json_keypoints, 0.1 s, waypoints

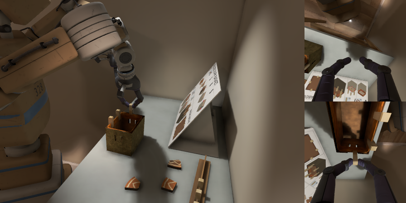R 428 -127 141, 20 29 -94, -80 59 1, 7, tips 0 -12 146, 0 11 146. L 424 66 162, 15 0 -99, 23 97 3, 20, tips 0 19 146, 0 -18 146. Base. Camera 217 -835 495, 36 84 -41, 93 -37 6
{"right": {"points": [403.1, -161.1, 253.2, 438.4, -134.6, 140.8, 416.9, -118.8, 140.9], "thumb": [0.0, -12.0, 145.5], "index": [0.0, 11.3, 145.9]}, "left": {"points": [406.2, 66.6, 280.9, 428.4, 86.0, 162.9, 419.2, 46.9, 161.5], "thumb": [0.0, 18.6, 145.8], "index": [0.0, -18.1, 146.4]}, "base": [0.0, 0.0, 0.000]}

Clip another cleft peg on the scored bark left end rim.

{"right": {"points": [403.1, -161.4, 246.5, 435.8, -132.9, 134.2, 419.7, -121.0, 134.3], "thumb": [0.0, -2.6, 141.5], "index": [0.0, -2.8, 139.8]}, "left": {"points": [406.3, 66.3, 280.9, 428.6, 85.8, 162.9, 419.3, 46.6, 161.5], "thumb": [0.0, 18.9, 145.1], "index": [0.0, -18.5, 146.1]}, "base": [-0.1, -0.1, 0.000]}
